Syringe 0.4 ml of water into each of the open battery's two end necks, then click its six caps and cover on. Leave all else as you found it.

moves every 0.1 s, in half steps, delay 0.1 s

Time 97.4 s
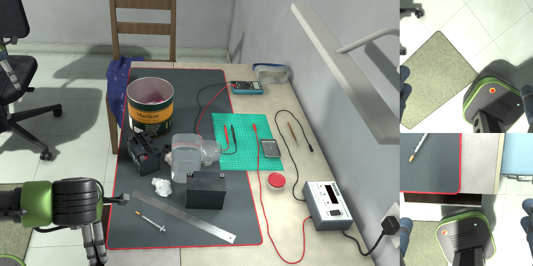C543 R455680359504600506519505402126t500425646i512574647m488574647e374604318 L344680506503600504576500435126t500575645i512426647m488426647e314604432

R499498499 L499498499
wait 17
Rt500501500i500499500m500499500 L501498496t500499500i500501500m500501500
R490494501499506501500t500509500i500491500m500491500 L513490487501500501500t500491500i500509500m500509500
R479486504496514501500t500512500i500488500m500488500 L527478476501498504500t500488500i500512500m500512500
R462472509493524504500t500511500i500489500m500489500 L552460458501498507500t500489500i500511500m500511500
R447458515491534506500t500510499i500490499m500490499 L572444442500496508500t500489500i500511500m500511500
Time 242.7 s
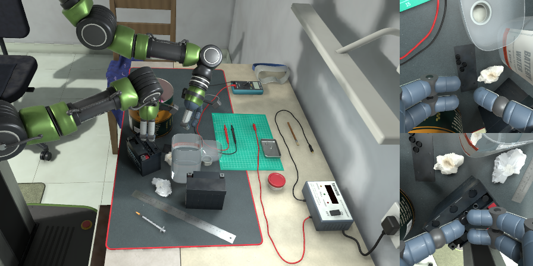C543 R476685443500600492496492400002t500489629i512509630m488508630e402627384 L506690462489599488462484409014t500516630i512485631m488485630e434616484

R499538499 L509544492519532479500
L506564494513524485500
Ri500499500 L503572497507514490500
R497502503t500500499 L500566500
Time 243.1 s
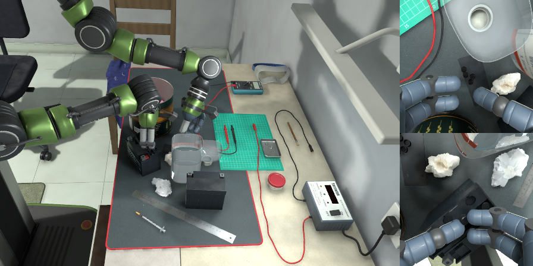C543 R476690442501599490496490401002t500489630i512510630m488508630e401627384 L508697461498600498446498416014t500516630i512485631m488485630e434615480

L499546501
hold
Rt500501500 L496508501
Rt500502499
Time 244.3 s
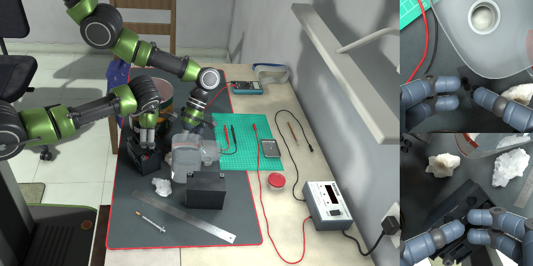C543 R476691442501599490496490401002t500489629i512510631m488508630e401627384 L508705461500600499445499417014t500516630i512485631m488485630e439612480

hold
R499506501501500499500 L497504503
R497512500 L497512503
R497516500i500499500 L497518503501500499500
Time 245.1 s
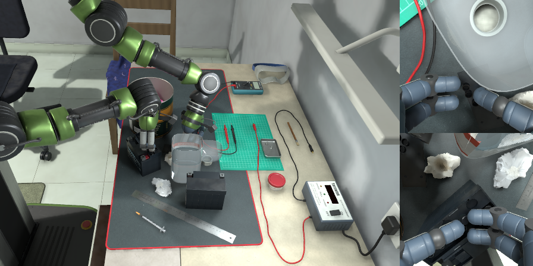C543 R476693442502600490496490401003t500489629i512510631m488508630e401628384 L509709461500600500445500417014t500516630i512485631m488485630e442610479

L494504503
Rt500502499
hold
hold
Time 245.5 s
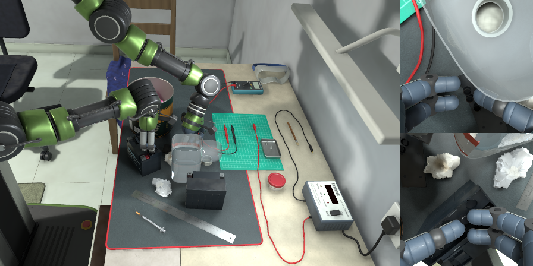C543 R476693442501600490496490401002t500489630i512510631m488508630e401628383 L509711461500600500445500417014t500516630i512485631m488485630e445607479

hold
Rt500501500
hold
Rt500500499 L491492503
Rt500500499
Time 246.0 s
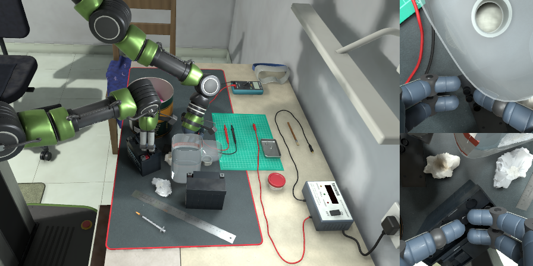C543 R476693442501600490496490401002t500490630i512510631m488508630e401628383 L509711461500600500445500417014t500516630i512485631m488485630e445607479

hold
hold
Rt500501500
hold
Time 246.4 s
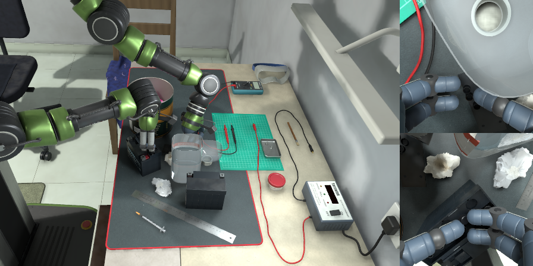C543 R476693442502600490496490401002t500489629i512510631m488508630e401628383 L509710461500600500445500417014t500516630i512485631m488485630e444608479

Rt500502500
Rt500501500 L493498501
Rt500500499i500499500 L493502501
Rt500494500i500506500m500507500 L494504503
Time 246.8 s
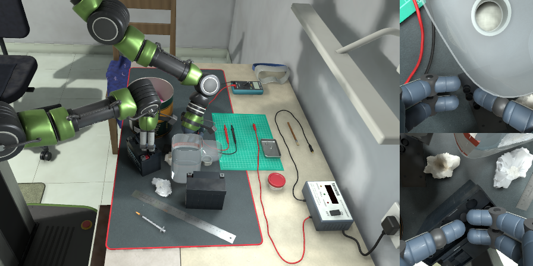C543 R476693442501600490496490401001t500490629i512509630m488508630e401628383 L509710461500600500445500417014t500516630i512485631m488485630e444608479

L496506501
L494504503
L491502503
R500500503499500501500 L489500503
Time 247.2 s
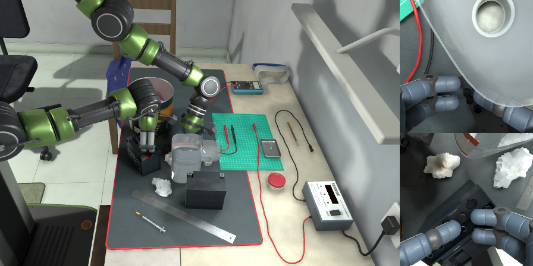C543 R476693442502600490496490401012t500485629i512514630m488513630e401628383 L509712461500600500445500417014t500516630i512485631m488485630e448605479

R499500504497500506500
R500500506497500508500 Le547452497
R501500507497502511500 L490496501
R503500506497502511500
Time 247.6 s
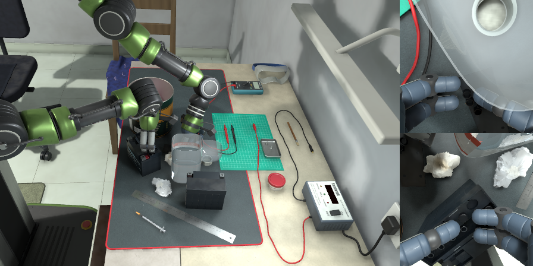C543 R476693442499599489496489401013t500484629i512515630m488514630e402627384 L509713461500600500445500417014t500516630i512485631m488485630e450603479

hold
Rm500500501
hold
hold
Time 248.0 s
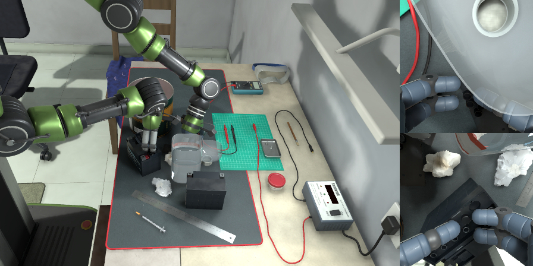C543 R476693442494599488496488401013t500485629i512515630m488514630e405626386 L509713461500600500445500417014t500516630i512485631m488485630e454598479

hold
R497500503 Le504498499
R497502503
hold
R496502501
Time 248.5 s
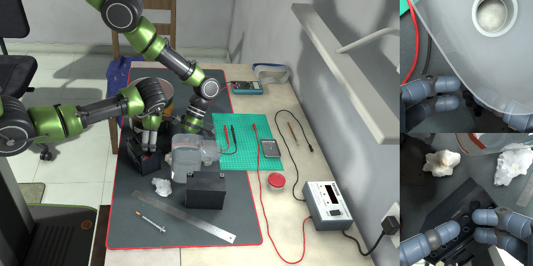C543 R476693443494599488496488401013t500485629i512515630m488515631e405626386 L509713461500600500445500417014t500516630i512485631m488485630e454598479

hold
Rt500499501
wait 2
Rt500504501i500496501m500495500
hold
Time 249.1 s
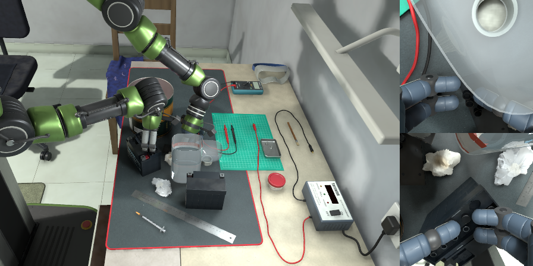C543 R476693443494599488496488401013t500485629i512515630m488515631e405626386 L509713461500600500445500417014t500516630i512485631m488485630e455597479

Rt500504500i500495500m500494499
Rt500505500i500495499m500494499
R499500501t500505501i500495500m500495500
Rt500502500i500498500m500496500
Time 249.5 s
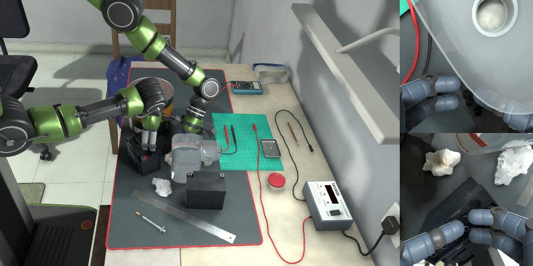C543 R476693443494599488496488401002t500490629i512510631m488508630e405626386 L509713461500600500445500417014t500516630i512485631m488485630e455597479

Rt500500499i500498499m500500499
Rt500501498i500498498
Rt500503498i500496498m500499499
Rt500503499
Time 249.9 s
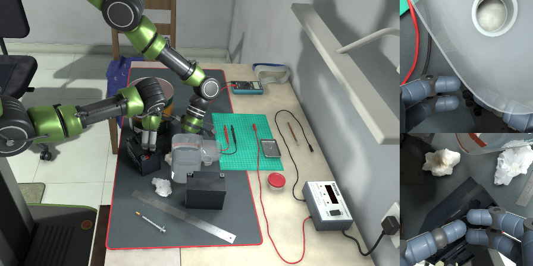C543 R476693442494599488496488401000t500491629i512509631m488506630e405626386 L509713461500600500445500417014t500516630i512485631m488485630e455597479

hold
hold
Ri500495498
hold
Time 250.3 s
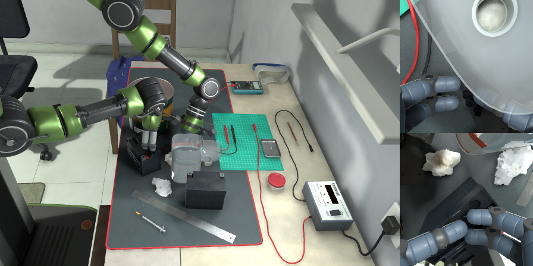C543 R476693443494599488496488401000t500492629i512509631m488505629e405626386 L509713461500600500445500417014t500516630i512485631m488485630e455597479

hold
hold
R497496500
R496492499
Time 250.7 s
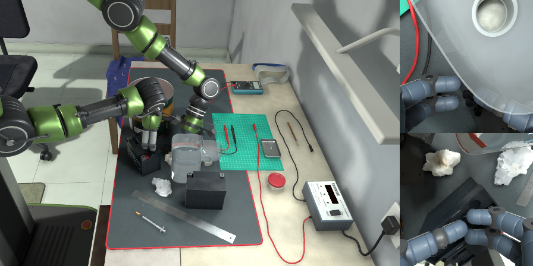C543 R476693443494599488496488401000t500492629i512509632m488505629e405626386 L509713461500600500445500417014t500516630i512485631m488485630e455597479

R493490493
R489492489
R488494484
R486496483
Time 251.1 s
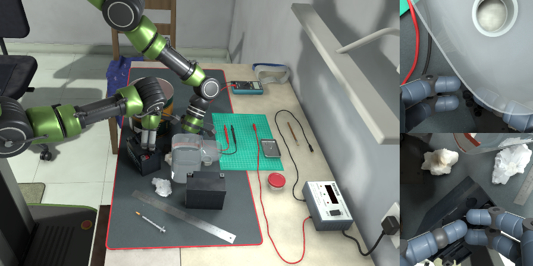C543 R475692441494599488496488401000t500492629i512509631m488505629e404626385 L509713461500600500445500417014t500516630i512485631m488485630e455597479

hold
hold
R496500499
hold
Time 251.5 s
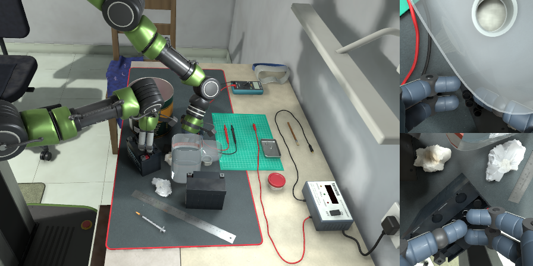C543 R474691439494599488496488401000t500492629i512509631m488505629e402627384 L509713461500600500445500417014t500516630i512485631m488485630e455597479

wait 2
R499502501
R499506501
R500508503
R500508503
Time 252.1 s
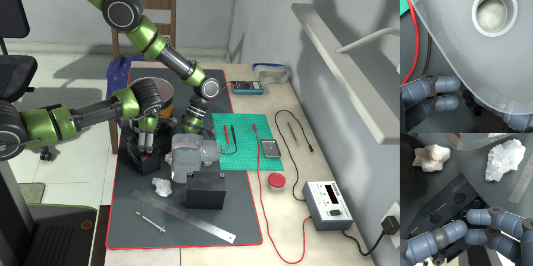C543 R474692439494599488496488401000t500492629i512509631m488505629e402627384 L509713461500600500445500417014t500516630i512485631m488485630e455597479

hold
R497504503
hold
R496502501t500501499i500495496
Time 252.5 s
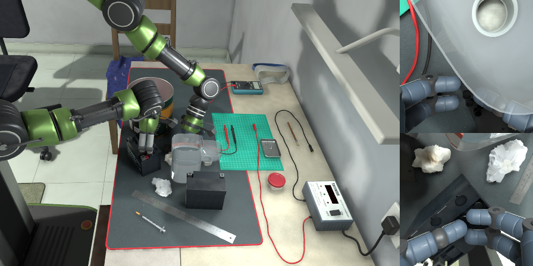C543 R474693439494599488496488401000t500492629i512509632m488504629e402627384 L509713461500600500445500417014t500516630i512485631m488485630e455597479

hold
hold
R499500501
Rt500503499i500497499
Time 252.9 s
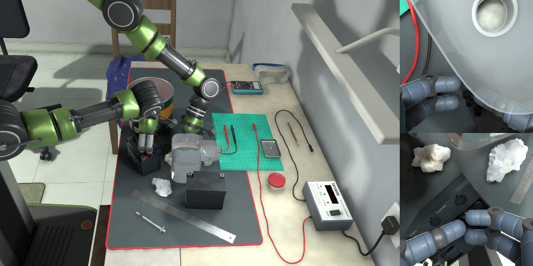C543 R474693439494599488496488401000t500490630i512508630m488504629e402627384 L509713461500600500445500417014t500516630i512485631m488485630e455597479

hold
hold
R499502499
hold
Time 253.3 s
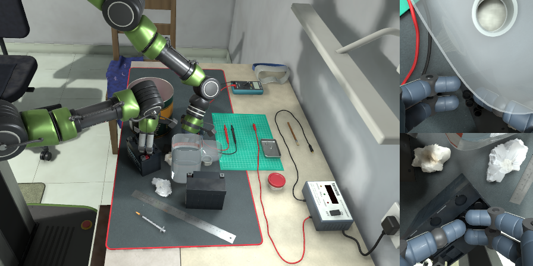C543 R474693439494599488496488401000t500491630i512508630m488504629e402627384 L509713461500600500445500417014t500516630i512485631m488485630e455597479

R497502497
hold
Ri500498499
Rt500501500i500499500
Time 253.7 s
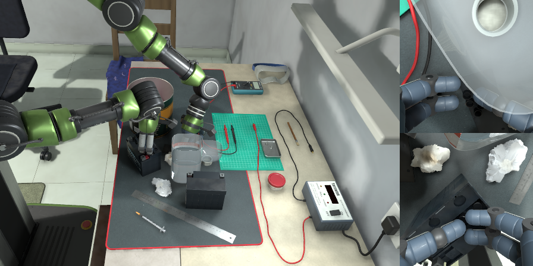C543 R474693439494599488496488401000t500490630i512508630m488504629e402627383 L509713461500600500445500417014t500516630i512485631m488485630e455597479

Rt500499500i500501500m500501500
Rt500498500i500503500m500503500
Rt500497500m500504500
Rm500503500
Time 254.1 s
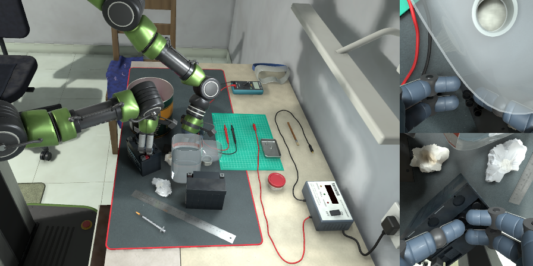C543 R474693438494599488496488401001t500489630i512509630m488506629e402627383 L509713461500600500445500417014t500516630i512485631m488485630e455597479

Rt500498500
Rt500498500
hold
hold
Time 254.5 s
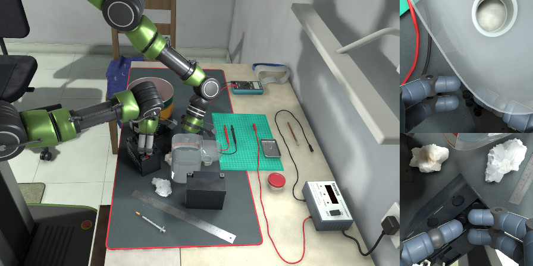C543 R474693438494599488496488401006t500487630i512511630m488508629e402627383 L509713461500600500445500417014t500516630i512485631m488485630e455597479

hold
R499498501
R497496500
hold
Rt500501500m500502501
R497498500
Rm500502501
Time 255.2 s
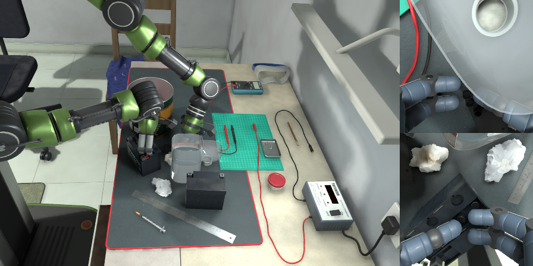C543 R474693438494599488496488401006t500486630i512511630m488508629e402627383 L509713461500600500445500417014t500516630i512485631m488485630e455597479

R499498499
hold
Rm500501500
Rt500501499
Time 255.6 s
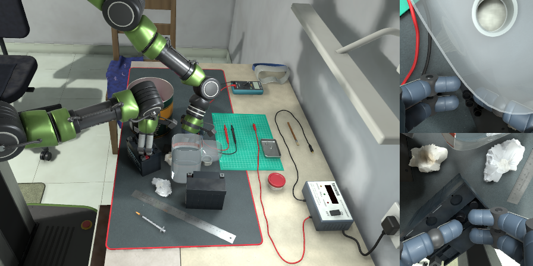C543 R474693438494599488496488401006t500487630i512511630m488510630e401627383 L509713461500600500445500417014t500516630i512485631m488485630e455597479

hold
hold
hold
R499500501t500502499
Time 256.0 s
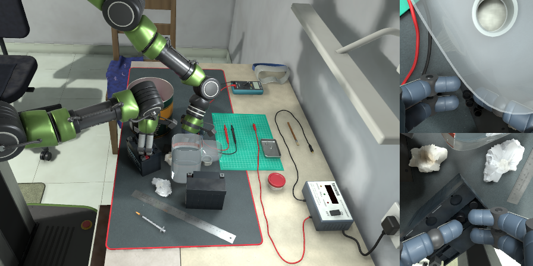C543 R474693438494599488496488401007t500487630i512511630m488511630e401627383 L509713461500600500445500417014t500516630i512485631m488485630e455597479

hold
hold
R499498501
hold
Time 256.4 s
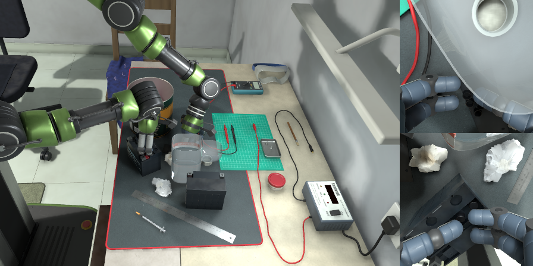C543 R474693438494599488496488401006t500487630i512511630m488511630e402627383 L509713461500600500445500417014t500516630i512485631m488485630e455597479

hold
R499498501
R499498501t500500501
R499496501
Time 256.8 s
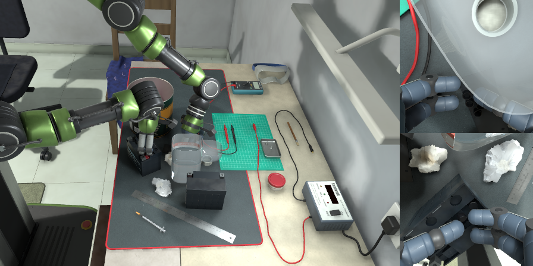C543 R474693438494599488496488401005t500489629i512511630m488511630e402627383 L509713461500600500445500417014t500516630i512485631m488485630e455597479

Rt500499500
R497496503t500499500
R497496503
R497494503
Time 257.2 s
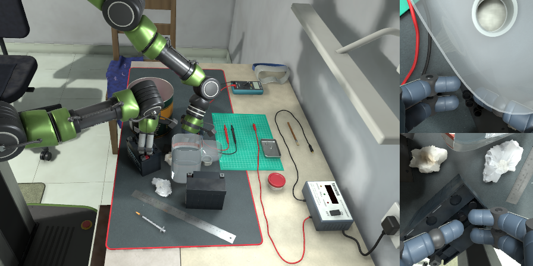C543 R474692438494599488496488401006t500488629i512511630m488511630e402627383 L509713461500600500445500417014t500516630i512485631m488485630e455597479

hold
hold
hold
hold
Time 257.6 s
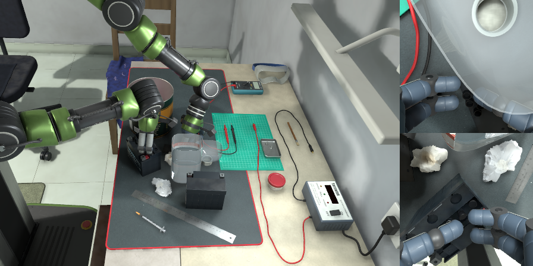C543 R474691438494599488496488401006t500488629i512511630m488511630e402627383 L509713461500600500445500417014t500516630i512485631m488485630e455597479

R499498499494500497500
R500496497490498496500
R501496496483498494500
R506496494482498493500
R506498494483498494500
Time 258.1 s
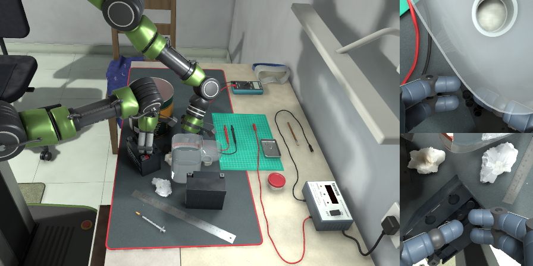C543 R474691437496599484496484401006t500488629i512511630m488511630e402627384 L509713461500600500445500417014t500516630i512485631m488485630e455597479

R503500494485498496500
hold
R499502499
R500502500
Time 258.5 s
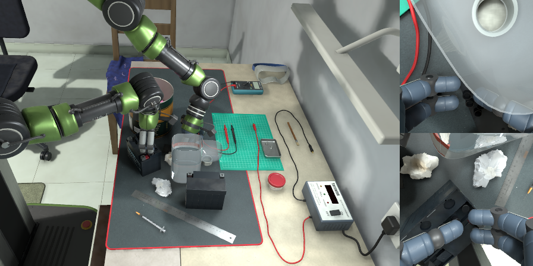C543 R475691436499597476497476403006t500488629i512511630m488511630e402627385 L509713461500600500445500417014t500516630i512485631m488485630e455597479

R501502501
hold
R500502503
R500502503
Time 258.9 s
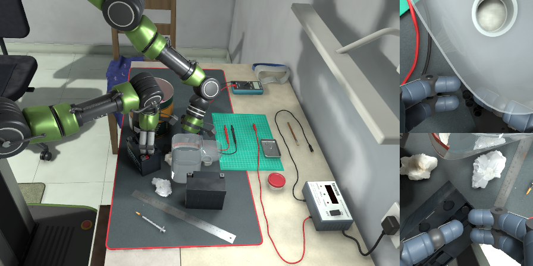C543 R476691436499597475497475403006t500488629i512511630m488511630e403627385 L509713461500600500445500417014t500516630i512485631m488485630e455597479

R501502504
hold
R500502503
R499502504
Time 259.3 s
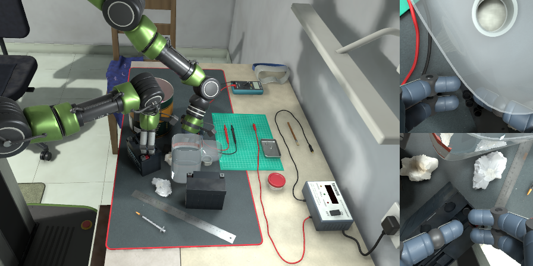C543 R476692436499597475497475403006t500488629i512511630m488511630e403627386 L509713461500600500445500417014t500516630i512485631m488485630e455597479

hold
R499502504
R499502501
hold
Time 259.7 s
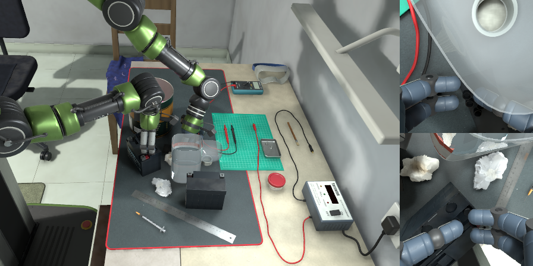C543 R476692436499597475497475403006t500488629i512511630m488511630e403626386 L509713461500600500445500417014t500516630i512485631m488485630e455597479

hold
hold
hold
hold
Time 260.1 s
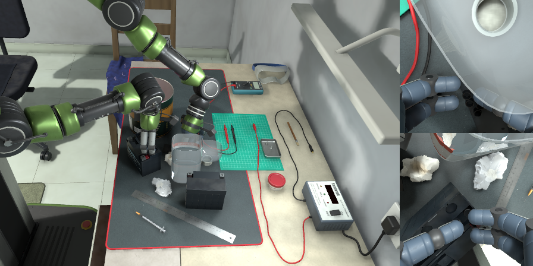C543 R476692436499597475497475403005t500488629i512511630m488511630e404626386 L509713461500600500445500417014t500516630i512485631m488485630e455597479

hold
R499502501
Rt500499501
hold
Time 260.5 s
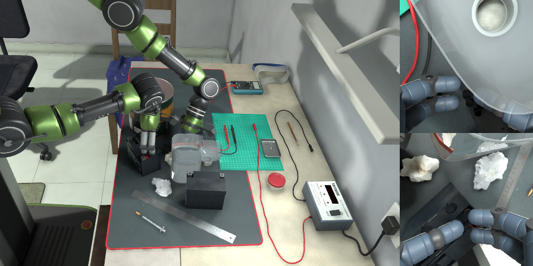C543 R476692436499597475497475403005t500488629i512511630m488511630e404626386 L509713461500600500445500417014t500516630i512485631m488485630e455597479

R499502499
hold
hold
hold
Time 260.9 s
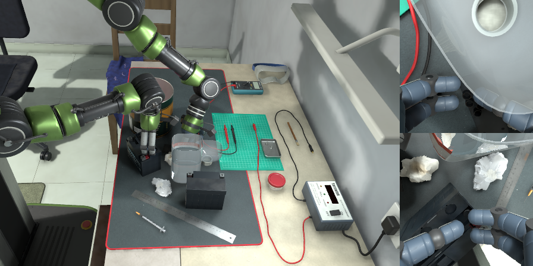C543 R476692436499597475497475403005t500489629i512511630m488511630e404626386 L509713461500600500445500417014t500516630i512485631m488485630e455597479

hold
Rt500498502
hold
Rt500497502
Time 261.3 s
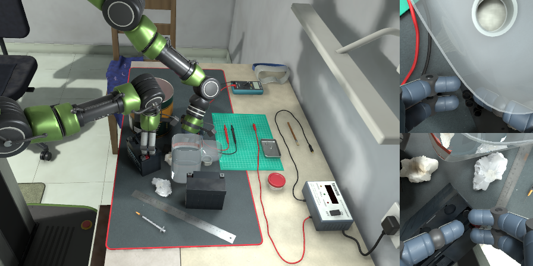C543 R476692436499597475497475403005t500489629i512511630m488511630e403626386 L509713461500600500445500417014t500516630i512485631m488485630e455597479

hold
hold
hold
hold
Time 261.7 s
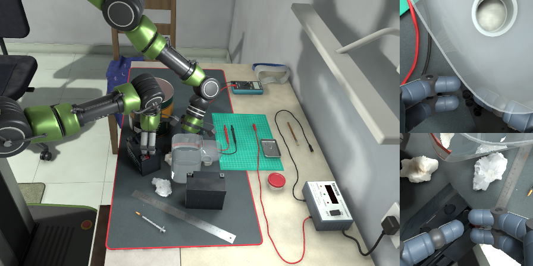C543 R476692436499597475497475403005t500488629i512511630m488511630e403626386 L509713461500600500445500417014t500516630i512485631m488485630e455597479

Rt500497502
hold
hold
hold
hold
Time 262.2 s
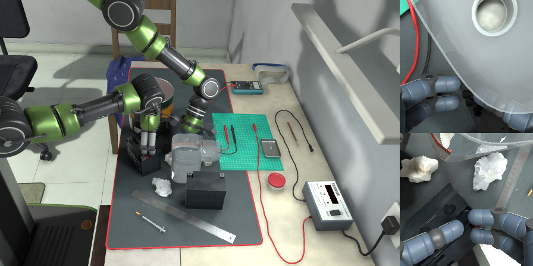C543 R476692436499597475497475403005t500488629i512511630m488511630e403626386 L509713461500600500445500417014t500516630i512485631m488485630e455597479

hold
Rt500496502
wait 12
Rt500497502
hold
hold
hold
hold
hold
hold
hold
hold
hold
R497502503
R497500503
R497496503
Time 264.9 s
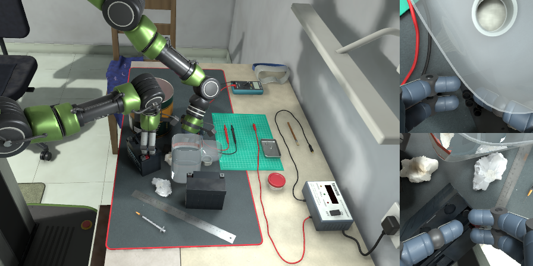C543 R476692436499597475497475403006t500488629i512511630m488511630e403626386 L509713461500600500445500417014t500516630i512485631m488485630e455597479

R496494504
R491496506
R489496508
R489498511t500499500
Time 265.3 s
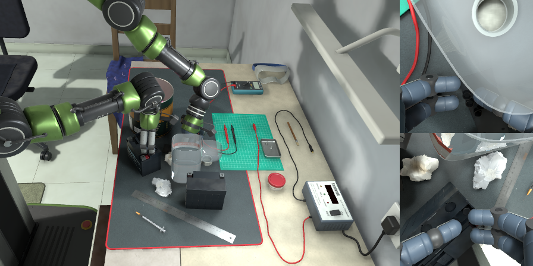C543 R476691436499597475497475403008t500486631i512511630m488511630e403627386 L509713461500600500445500417014t500516630i512485631m488485630e455597479

R489498511t500501500
Rt500502499
hold
Rt500502499
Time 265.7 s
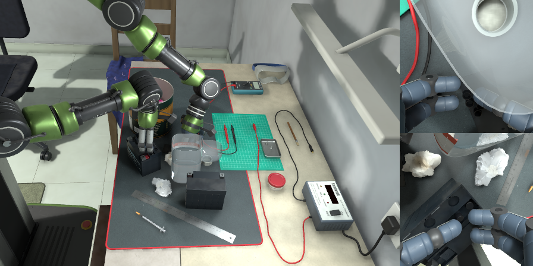C543 R475691437499597475497475403007t500487631i512511630m488511630e403627386 L509713461500600500445500417014t500516630i512485631m488485630e455597479

R497500503t500501499
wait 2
R499498499494502500500
R497498494487502498500
R497498491483502500500
R499498490480500500500
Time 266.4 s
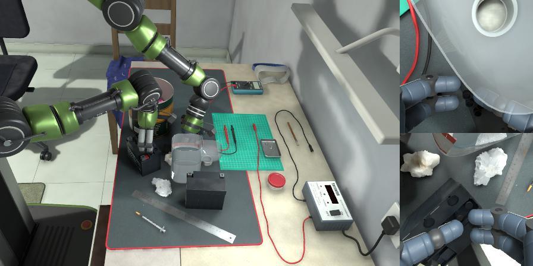C543 R474691437499596473496473404006t500488629i512511630m488511630e403627386 L509713461500600500445500417014t500516630i512485631m488485630e455597479

R500498492479500501500
R500500494482500501500
R499502499486500500500
R500504500492500500500
